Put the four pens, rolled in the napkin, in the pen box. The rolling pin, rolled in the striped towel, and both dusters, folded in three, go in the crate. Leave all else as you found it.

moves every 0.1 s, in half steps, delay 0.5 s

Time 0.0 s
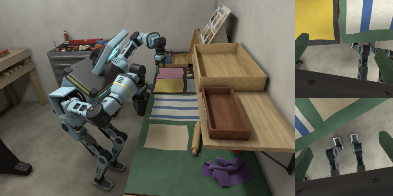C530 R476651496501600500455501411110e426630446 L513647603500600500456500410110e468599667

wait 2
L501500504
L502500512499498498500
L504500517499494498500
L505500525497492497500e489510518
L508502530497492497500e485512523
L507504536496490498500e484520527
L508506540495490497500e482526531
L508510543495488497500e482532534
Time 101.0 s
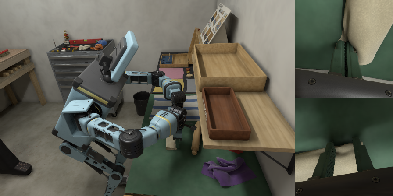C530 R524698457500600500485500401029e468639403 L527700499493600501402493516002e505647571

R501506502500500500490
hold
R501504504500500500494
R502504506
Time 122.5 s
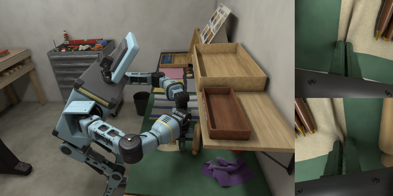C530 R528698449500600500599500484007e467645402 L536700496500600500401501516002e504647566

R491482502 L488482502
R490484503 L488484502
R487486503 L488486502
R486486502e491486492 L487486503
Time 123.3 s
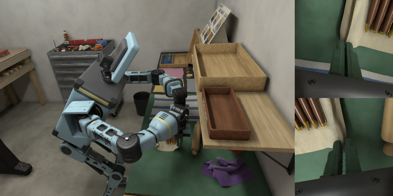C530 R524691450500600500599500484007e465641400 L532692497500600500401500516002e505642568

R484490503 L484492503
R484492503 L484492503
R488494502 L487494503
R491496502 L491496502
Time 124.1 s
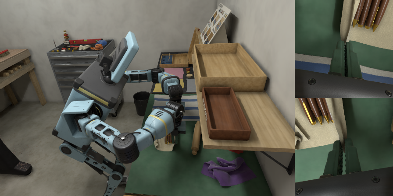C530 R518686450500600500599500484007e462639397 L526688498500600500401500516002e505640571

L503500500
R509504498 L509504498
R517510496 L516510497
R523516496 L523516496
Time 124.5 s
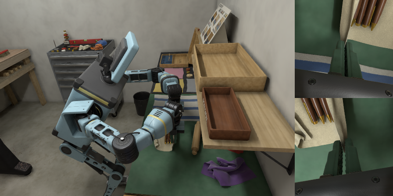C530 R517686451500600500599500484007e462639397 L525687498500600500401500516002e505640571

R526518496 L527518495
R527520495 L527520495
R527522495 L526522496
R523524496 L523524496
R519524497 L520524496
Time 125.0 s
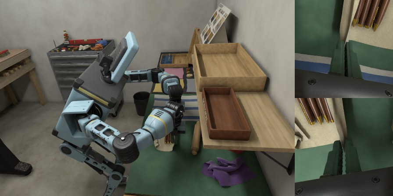C530 R520687450500600500599500484007e463640398 L527689498500600500401500516002e505641570

R516522497 L516522497
R512522498 L512520498
R507518499 L509518498
R504514499 L506514498
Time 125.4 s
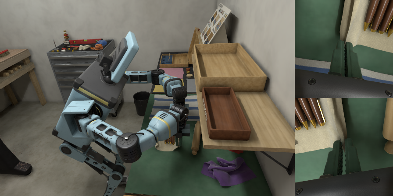C530 R525692449500600500599500484007e466642401 L533693497500600500401500516002e504644567

R503508500 L502508499
hold
R500500500
hold
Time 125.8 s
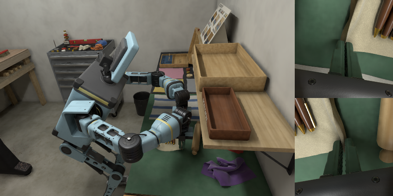C530 R528697449500600500599500484007e467644402 L536698496500600500401500516002e504646566

R500500500500498500511 L500500500500500500515
L501500502500500500514
R500500500500500500500
L500500500
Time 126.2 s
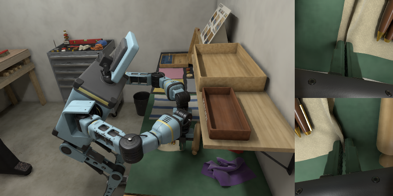C530 R529698449500600500599500484007e467645402 L536700496500600500401500516002e504647565

hold
R504498499 L504498499
R509498498 L509496498
R512494498 L512494498
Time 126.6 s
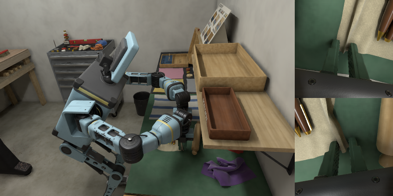C530 R529698449500600500599500484018e467645402 L537700496500600500401500516016e504647566

R512492498e504488505 L510492497
R507482499 L506482498e500484494
R500472500 L499472498
R494468500 L493468498
R490472501 L487474498
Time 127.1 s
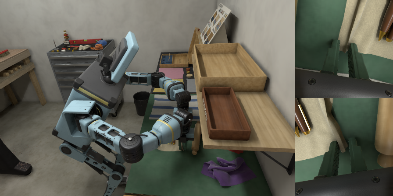C530 R530698449500600500599500484018e468645403 L538699496500600500401500516016e504646564

R481484503 L479486497
R474496506500500500497 L469496495
R464500510 L453500491
R454502511 L437502491
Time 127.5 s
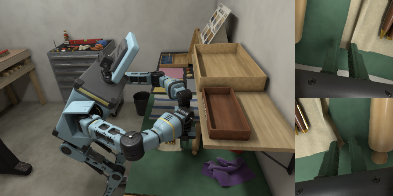C530 R531693448500600500599500484018e468642403 L538695496500600500401500516016e504643564

R445502513 L427502489e502498512
R442502512e475494477 L423502490500500500497
R444500514 L424502488
R448500513501500502497 L428502490
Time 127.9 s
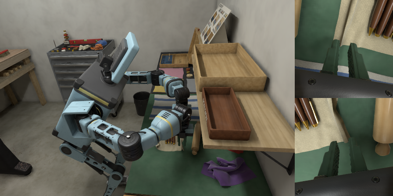C530 R526690449500600500599500484015e466641400 L533692494500600500401500516016e504643565

R457504511501500502497 L440504491
R467502507 L457502492
R483500504 L476500497
hold
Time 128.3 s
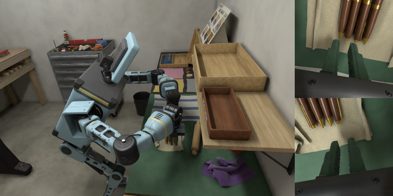C530 R515691452501600500599499484015e461640396 L517692492501600500401501516016e504642567

R500500500 L500500500
R500500500
hold
hold
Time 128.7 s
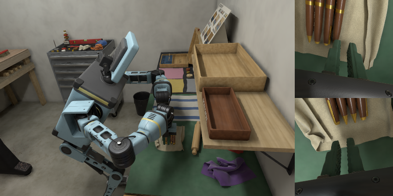C530 R506691454501600500599499484012e458641393 L506693490500600500401500516013e504643566

R504514502 L497514500
R507528502 L494528500
R507534502 L493534501
R507530502 L491530502
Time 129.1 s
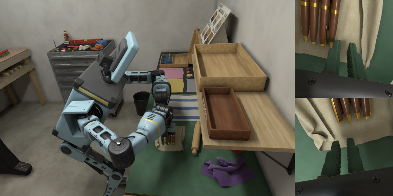C530 R506691454500600500599500484012e458641393 L506692490500600500401500516013e504643566

R501522502 L493522504
R497512500 L496510501
R490506501 L496504501
R484502503 L494502500
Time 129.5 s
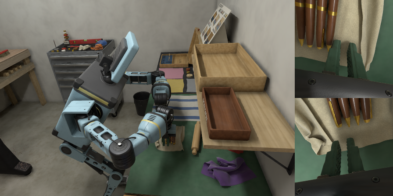C530 R507696454500600500599500484012e459643394 L505697490500600500401500516013e504646566

R480500504 L496500501
R475500505 L493500501
R473500505 L491500502
R474500504e492492494 L488500502
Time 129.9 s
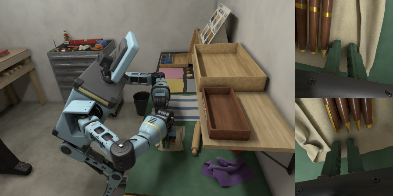C530 R507699454500600500599500484012e458645394 L503700490500600500401500516013e504647567

R474500504 L487500503
R470498505 L483500504
R467498504 L480500504
R467500504 L478500505
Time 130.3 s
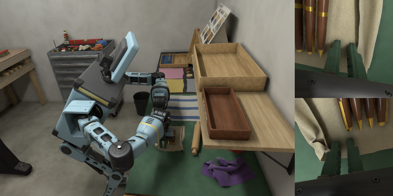C530 R502699455500600500599500484012e457645392 L502700490500600500401500516013e504648567

R467500504 L475500505e501494502
R468500506 L474500506
R467500504 L474500506
R467500504 L474500506
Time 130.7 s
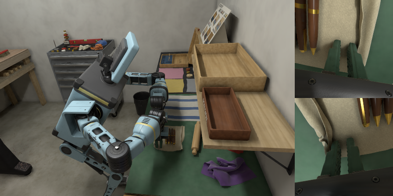C530 R495699456500600500599500484012e454644390 L498700491500600500401500516013e504648567

R467500504 L474500506
R468500506 L474500506
R470500505 L474500506
R471500503e493492498 L474500506
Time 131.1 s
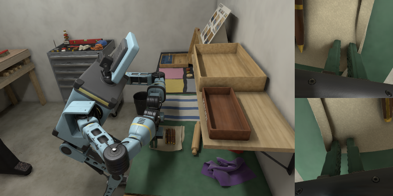C530 R488699457501600500599500484012e452645388 L493700492500600500401500516013e505647568

R473500502 L475500505
R476500502 L478502505
R479502503 L480502504
R481500503 L483500504
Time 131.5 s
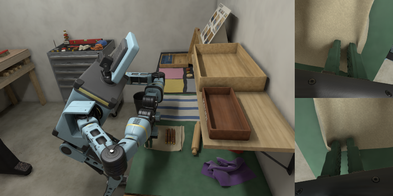C530 R482699458501600500599499484012e450645387 L487700494500600500401500516013e505648568

R486500502 L484500503
R488500502 L488500502
hold
L498502501
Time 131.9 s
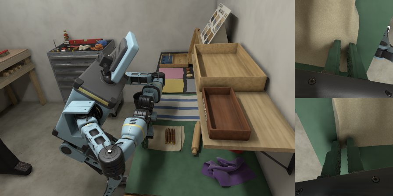C530 R476699459501600500599499484012e448644386 L482700495500600500401500516013e504648568

hold
hold
R493500501 L494500502
R486498502 L488498505
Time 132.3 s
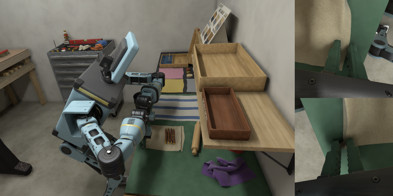C530 R474699459500600500599500484012e448644386 L480700495500600500401500516013e504648567

R484498503 L485496505
R487494503 L491492505
R496480501 L498480510
R504466499 L506470516
R512458498 L512462524
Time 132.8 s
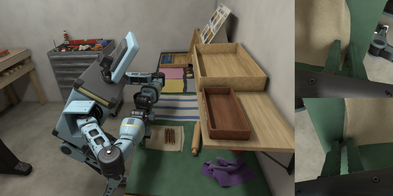C530 R472699459500600500599500484012e447644386 L479700496500600500401500516013e504648568

R517460499498500501488 L517460530500500500507
R526472499 L523466530
R534486500500500500500 L529474531500500500510
R545494504 L536480530
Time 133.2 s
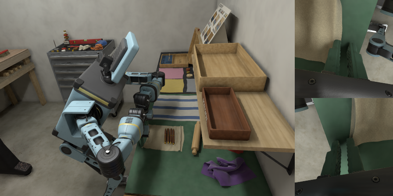C530 R471695459500600500599500484012e447643385 L478696498500600500401500516013e505646569

R556496507e528492521 L543480529500500500507
R567496511e535490525 L550482531
R574496513 L554482533500500500507e499486543
R578498515 L557484533
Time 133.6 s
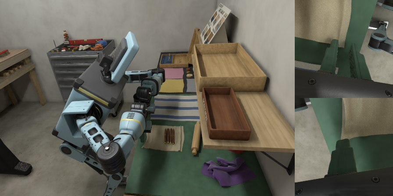C530 R476688459500600500599500484000e449640387 L483689504500600500401500516026e506643577

R578496515 L560484530502500499507
R578498515 L557488530
R578498515 L555488527500498500506
R570500514 L549490524
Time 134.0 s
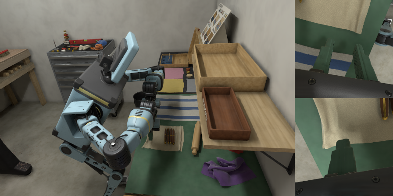C530 R490688461500600500599500484000e456639392 L493685511500600499401500516040e506641586

R561500513e530492535 L544492521500500500507
R550500510 L536496514
R539498506 L528498511
R521500503 L514500507
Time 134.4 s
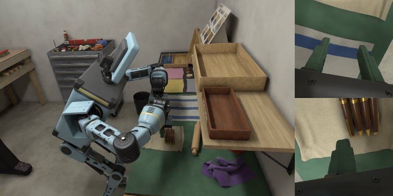C530 R507687465499600500599501484000e465639400 L505682517500600500401500516053e505640593

L505498503
hold
R500500500
R500502503
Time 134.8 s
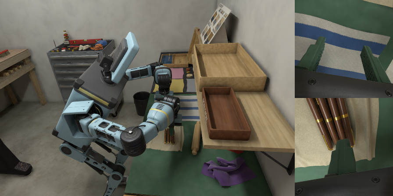C530 R518687467499600500599501484000e470638407 L513681521500600500401500516060e504640596

R488508513
R474514525
R466520534
R466524537
